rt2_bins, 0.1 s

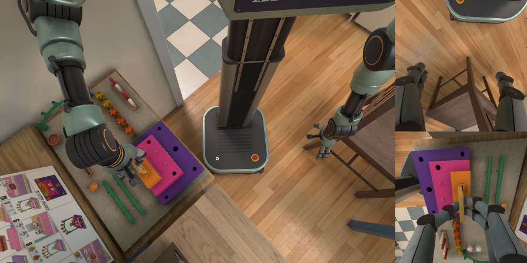R 289 -384 973, 0 0 -100, 65 -76 0, 2, tips 0 -9 145, 12 10 146, -12 10 146. L 144 333 625, -4 12 -99, -100 1 4, 126, tips 0 75 145, 12 -74 147, -12 -74 147. Base. Camera 386 -156 1592, -30 -6 -95, 1 100 -7

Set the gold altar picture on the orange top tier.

0 129 128 127 121 132 128 255 128 128 128 128 128 128 128 128 128 128 128 128 128 128 128 0 128 128 128 128 128 128 128 128 128 128 128 128
